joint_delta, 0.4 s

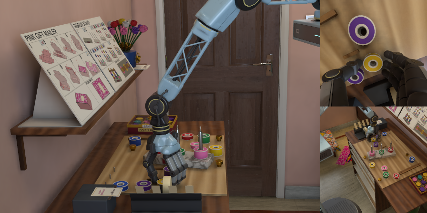R joints -36 82 -26 77 -127 -35 22, 744 246 34, -2 2 -100, -80 60 3, 56, tips 0 -44 176, 30 36 178, 0 36 178, -30 36 178. Torso joints 860. Camera 799 1703 680, -3 -97 -25, -100 5 -4

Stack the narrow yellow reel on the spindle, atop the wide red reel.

R498490499511501500497479t500513498i500492499m500491499r500492499
